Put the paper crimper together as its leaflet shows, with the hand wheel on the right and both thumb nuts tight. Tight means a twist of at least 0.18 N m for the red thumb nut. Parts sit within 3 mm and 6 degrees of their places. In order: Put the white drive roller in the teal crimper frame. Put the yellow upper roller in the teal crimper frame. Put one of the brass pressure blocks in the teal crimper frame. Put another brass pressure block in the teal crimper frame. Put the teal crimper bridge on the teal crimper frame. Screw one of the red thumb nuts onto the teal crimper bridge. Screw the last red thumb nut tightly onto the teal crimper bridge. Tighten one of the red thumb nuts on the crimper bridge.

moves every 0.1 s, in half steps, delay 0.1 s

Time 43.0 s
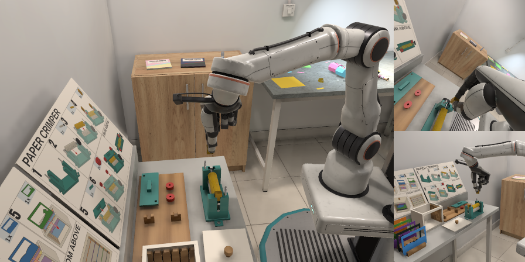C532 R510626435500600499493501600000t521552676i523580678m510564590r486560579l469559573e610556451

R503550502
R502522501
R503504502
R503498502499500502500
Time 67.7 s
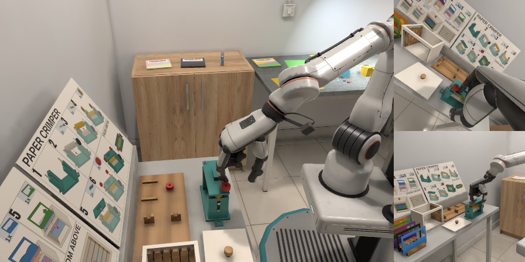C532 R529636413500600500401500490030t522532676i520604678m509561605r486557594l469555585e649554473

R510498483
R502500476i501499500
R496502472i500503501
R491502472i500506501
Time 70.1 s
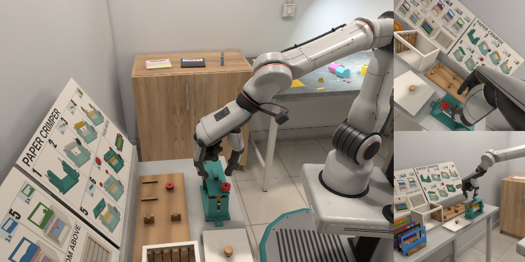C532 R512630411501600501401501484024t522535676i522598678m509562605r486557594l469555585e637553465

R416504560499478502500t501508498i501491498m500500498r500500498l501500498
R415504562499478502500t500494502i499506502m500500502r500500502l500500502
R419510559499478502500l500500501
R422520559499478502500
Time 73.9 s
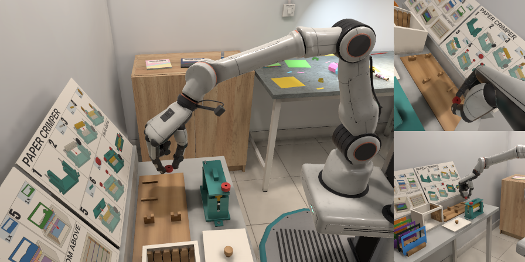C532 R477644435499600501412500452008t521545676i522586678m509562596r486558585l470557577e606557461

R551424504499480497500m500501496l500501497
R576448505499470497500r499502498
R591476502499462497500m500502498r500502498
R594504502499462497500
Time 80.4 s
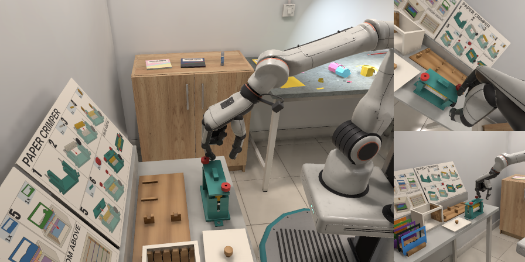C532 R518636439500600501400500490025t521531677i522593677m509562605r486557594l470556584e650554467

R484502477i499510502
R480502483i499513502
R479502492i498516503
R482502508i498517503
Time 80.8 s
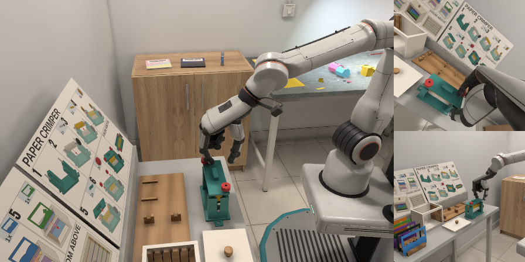C532 R515636432500600501401500490024t521531677i523592676m509562605r486557594l470556584e646554467

R487500518i498513502
R491500527
R495502532i497503500
R504502533i498497499
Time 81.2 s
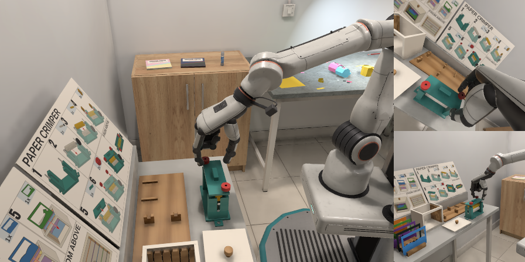C532 R512636434500600501401500489034t521531677i522611680m509562605r486557594l470556584e644553466

R511500532i499493499
R517498531i500489499
R520498525i501487499
R522500513i501486498
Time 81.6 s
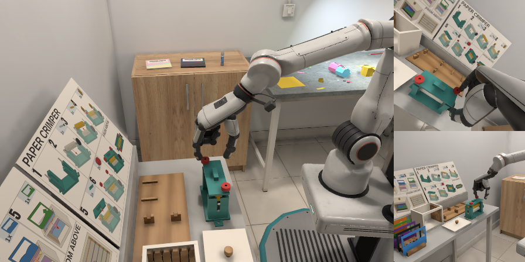C532 R514636440500600500401500489035t521531677i519613679m509562605r486557594l470556584e647554466

R520500498i501489498
R513500486i501493499
R503498479i501499501
R497498473i501503501
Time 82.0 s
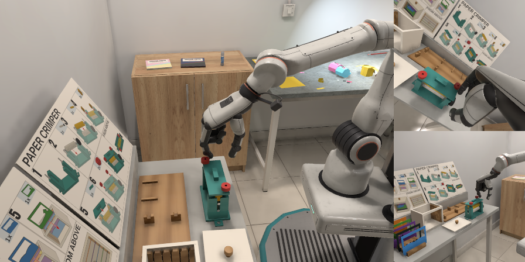C532 R518636441500600501401500490027t521531677i521598677m509562605r486557594l470556584e651554466

R494500471i500507502
R487502471i500510502
R482502476i499513502
R480504483i499516502
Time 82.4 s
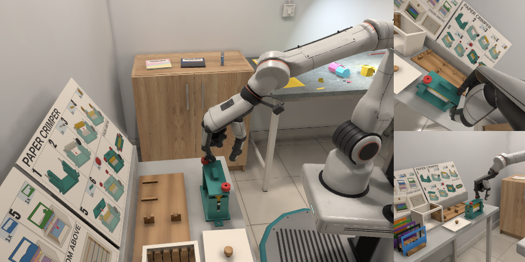C532 R517636435500600501400500490024t521531677i522591676m509562605r486557594l470556584e649554467

R477502491i498519503
R482502508i498517502
R487500518i498511501
R492498525i498505500
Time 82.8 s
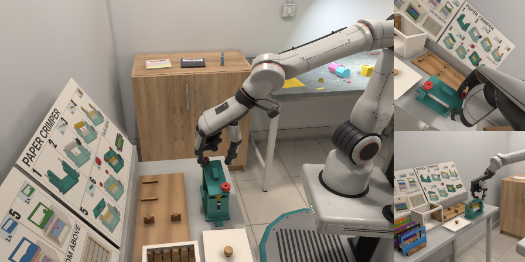C532 R513636432500600501401500489032t521531677i522607679m509562605r486557594l470556584e644553466

R497500529i498500500
R504500533i499495499
R511500532i500492499
R515500530i500488499
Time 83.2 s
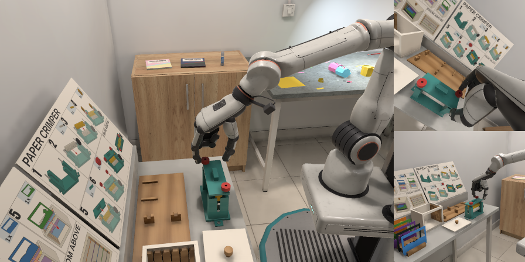C532 R512636437500600501401500489036t521531677i520615679m509562605r486557594l470556584e645553466

R519500523i501486499
R522500513i502486499
R522498499i502488499
R513498486i501493499
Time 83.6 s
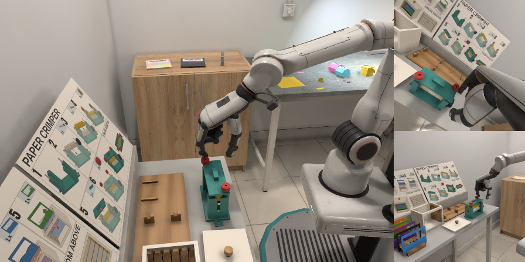C532 R516636442500600500401500490030t521531677i521603678m509562605r486557594l470556584e649554466

R504498477i500498500
R499500474i500502500
R494500471i500506501
R487500471i500509502
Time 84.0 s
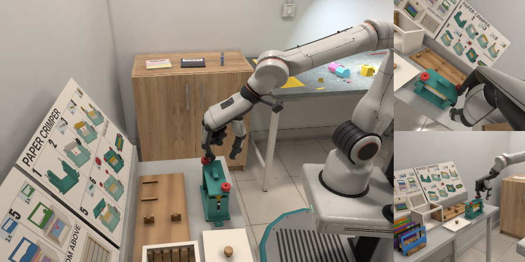C532 R518636438500600501400500490025t521531677i522593676m509562605r486557594l470556584e650554467

R482502476i499512502
R480502483i499515503
R479502492i498518503
R482502508i498517502
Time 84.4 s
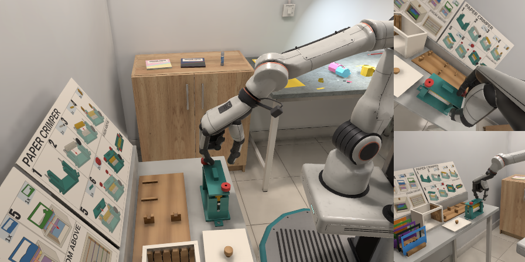C532 R516636433500600501401500490024t521531677i523591676m509562605r486557594l470556584e646554467

R487500518
R492498525i498506500
R491500527i498500500
R473500519i498496500
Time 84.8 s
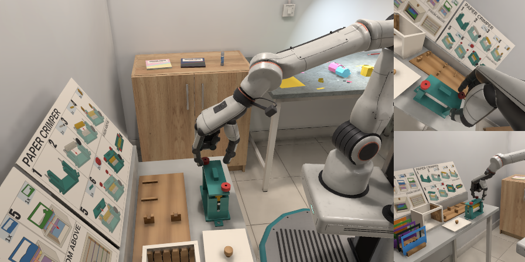C532 R512636434500600501401500489034t521531677i522612679m509562605r486557594l470556584e644553466

R455500506i499493499
R465500500i500493499
R488500500i501494499
R499498502499500502500
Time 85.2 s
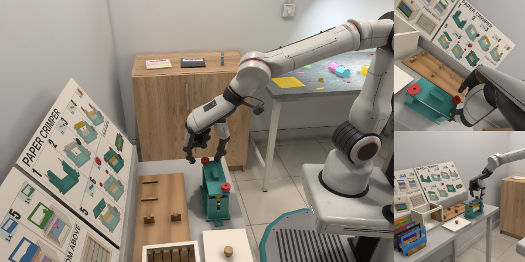C532 R505637436501600501401501490032t521531677i520606678m509562605r486557594l470556584e637553464

R502498501i501497500
hold
hold
hold
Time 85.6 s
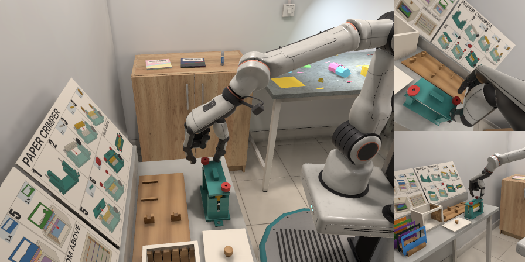C532 R505636436500600500401500490030t521531677i522602678m509562605r486557594l470556584e638553464

R523498504
R543498506
R542498515
R532500525
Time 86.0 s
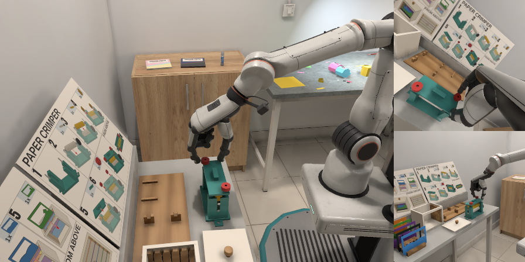C532 R508637436500600500401500490029t521531677i522602678m509562605r486557594l470556584e642553465

R527502530i500490499
R524502523i501486499
R523500511i502484499
R522498501i502487499
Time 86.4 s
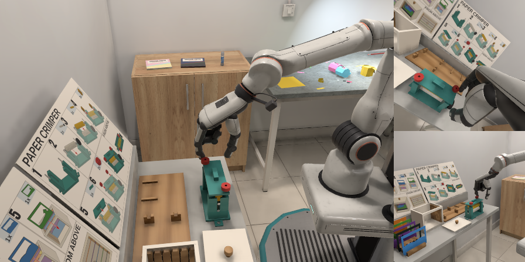C532 R515636442499600500401499490032t521531677i520608679m509562605r486557594l470556584e648554465

R514500504i501492499
R500500512i500502500
R481498512i499505501
R464498507i499506501
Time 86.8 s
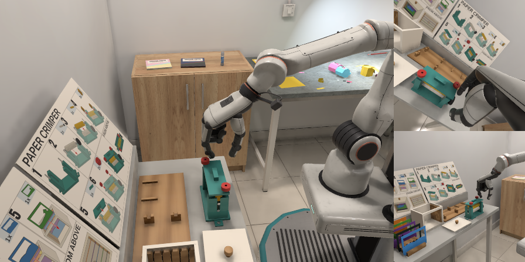C532 R518636443500600500401500490026t521531677i522596678m509562605r486557594l470556584e651554466

R460500493
R463500481
R468500467
R471500462499496502500
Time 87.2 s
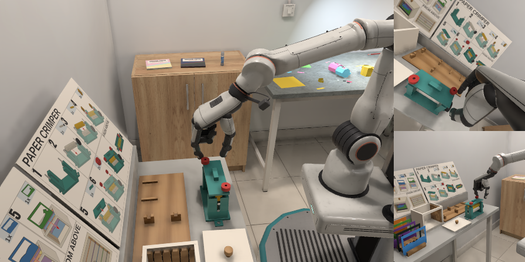C532 R510636441501600500401501489029t521531677i521601679m509562606r486557594l470556584e642553465

R483500474499480502500
R495498493500464500500
R502498501499454502500
R502498501499452502500
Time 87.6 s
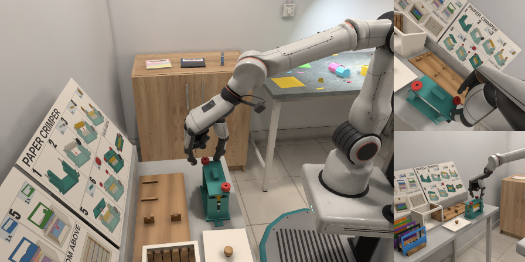C532 R505637436501600501403501476029t521531677i521601679m509562606r486557594l470556584e636553464

R502498501497450501500
R501498503497448501500
R501498503497446501500
R501498503498440499500
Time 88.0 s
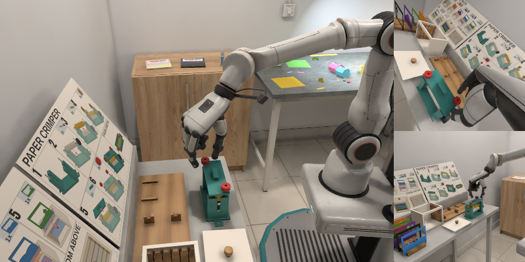C532 R506637436500600501419501442029t521531677i521601679m509562606r486557594l470556584e631553463

R501500503498434499500
R502500501498426499500
R502500501498422496500
R502498501498420496500
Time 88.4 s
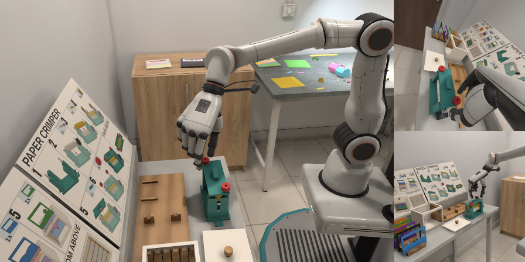C532 R506637436499600501456501410029t521531677i521601679m509562606r486557594l470556584e618554464

R501500503499428497500
R501500503499456497500
hold
hold
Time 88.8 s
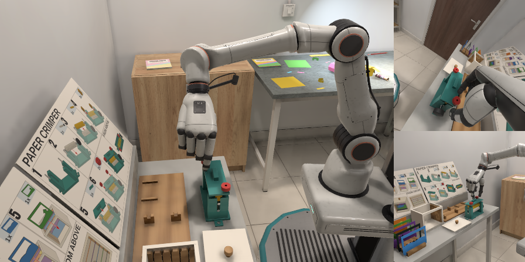C532 R505637436498600500503500400029t521531677i521601679m509562606r486557594l470556584e603558464

hold
R502498501
Rt500502499i500498499
Rt500507500i500493500
Rt500506500i500494500
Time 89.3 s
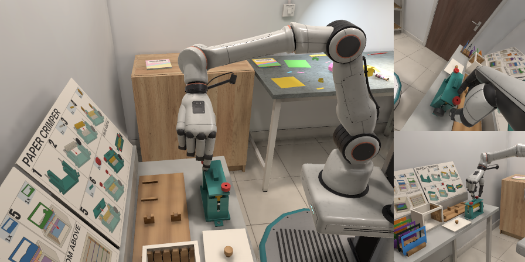C532 R505637436500600500504500400028t521532677i521601678m509562606r486557594l470556584e602558464

Ri500495500
Rt500504500i500493500
Rt500504500
Rt500505500i500494500
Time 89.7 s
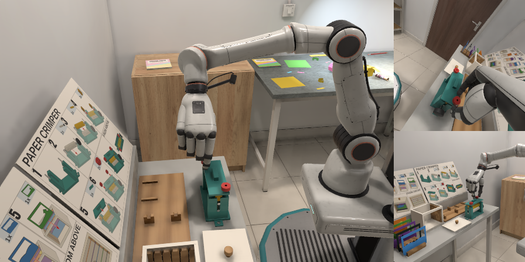C532 R505637436500600500504500400019t521538677i522595678m509562605r486557594l470556584e601558464

Rt500505500i500493500
Rt500505500i501493500
Rt500505500i500498500
Rt501508498i502490497m500500499r500500499
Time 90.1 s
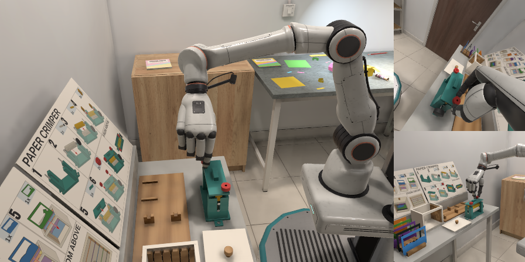C532 R505637435500600500504500400010t521543677i522587679m509562605r486557594l470556584e602558464

Rt502521493i504478492m500500496r500500496l500500497
Rt503532488i506466486m500499495l501500496
R503498502500522500500t504534487i506465485m500500495r500500496l501501496
R503498502500556500500t504534487i506464485m500500495r500500496l501501496
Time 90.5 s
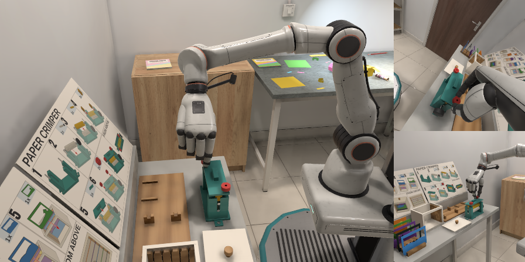C532 R505637435500600500502500400007t521545677i523585678m509562601r486557590l470556581e601558464

R503498502500576500500m500500496r500501496
R502498501501582503500m500500496r500501496l500501497
R502498501501562503500m500500496r500501496l500501497
R503498502500530504500
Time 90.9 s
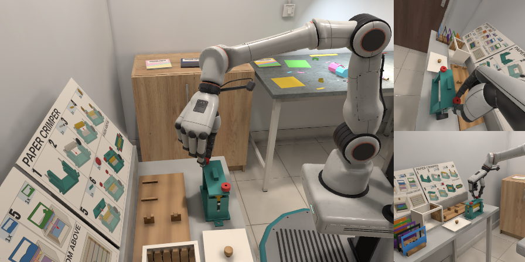C532 R506637435501600500450501413007t519545676i522585679m509562596r486558585l470558577e616554464

Rt507535487m500500496r500501496l500501497
hold
Rt508535487m500501496r500502498l500501498
R501498503502516501500
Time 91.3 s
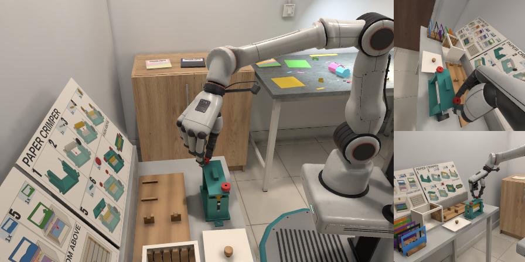C532 R506637435500600500444500417007t519546676i522585679m509563592r486559581l469559573e621553463

R501498503501544498500i507465485m500501498r499502499
R502498504500558500500
R503498502501558503500
R503498502502554501500
